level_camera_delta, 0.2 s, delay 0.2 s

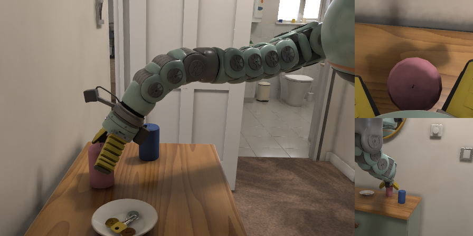R -154 278 585, -55 82 -16, -28 0 96, 87. Camera 340, 1 30 95, 100 -3 0

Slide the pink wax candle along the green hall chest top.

R500500500500500500458
